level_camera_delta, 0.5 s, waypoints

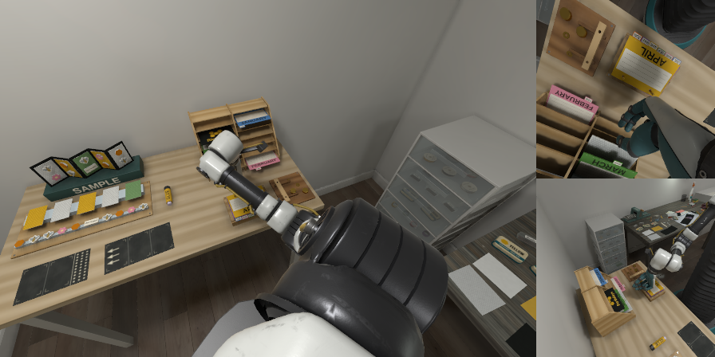R -126 582 598, -20 46 86, 10 89 -45, 12, tips 15 33 124, 24 61 125, 6 60 125, -10 40 66, -21 39 60. Base. Head -55 48. Camera 710, 0 74 67, 100 0 0

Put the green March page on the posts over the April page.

R454501594499499500501t500500500i500500500m500500500r500500499l500500500 B500500500
